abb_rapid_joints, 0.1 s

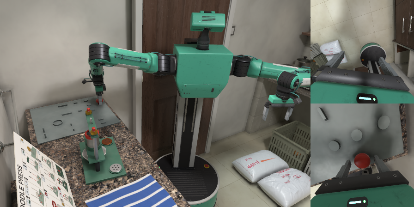R joints 123 53 93 120 86 55 -94, -35 -649 36, -1 0 -100, -97 -23 0, 74. L joints 84 68 -72 126 96 -101 58, 448 316 188, 0 0 -100, 0 -100 0, 110. Torso joints 682. Base. Camera 1448 -392 814, -88 7 -47, 7 100 3
T_ROB_R: MoveAbsJ [122.8,52.7,92.6,119.7,86.1,55.1,-94.1], vmax, fine, tool0;
T_ROB_R: g_MoveTo 73.9;
T_ROB_L: MoveAbsJ [84.3,68.1,-72.1,125.8,95.8,-101.4,58.1], vmax, fine, tool0;
T_ROB_L: g_MoveTo 110.0;
Set_torso [682.5];
Set_base [0.0,0.0,0.0];

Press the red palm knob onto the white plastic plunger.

T_ROB_R: MoveAbsJ [122.8,52.6,92.8,119.7,86.2,54.9,-94.0], vmax, fine, tool0;
